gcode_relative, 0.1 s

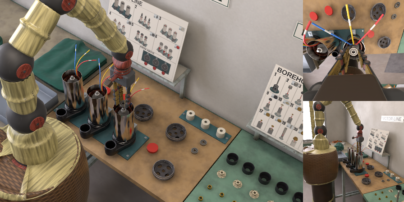R 447 -58 269, 0 0 -100, 0 -100 0, 30. Base. Camera -481 -851 1594, 56 39 -73, 60 -80 4

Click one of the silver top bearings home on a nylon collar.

G91 G1 X0.0 Y0.0 Z0.0 A0.0 B0.0 C0.0 S19.8
